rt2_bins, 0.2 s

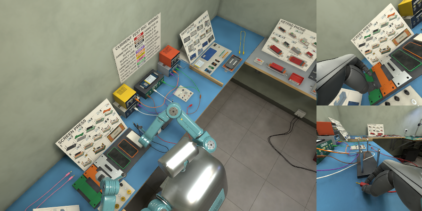R 542 -186 14, 55 -33 -77, -52 -85 0, 0, tips 16 34 125, 16 55 126, 6 43 72. L 470 309 224, 0 -3 -100, -100 -7 0, 11, tips 15 -28 124, 15 -65 126, 6 -43 74. Base. Camera 51 343 1474, 34 -41 -85, -77 -63 -1

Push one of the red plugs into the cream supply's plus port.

0 128 128 128 128 128 128 255 128 129 128 128 128 128 128 128 126 128 128 128 128 128 128 226 128 128 128 128 128 128 128 128 128 128 128 128
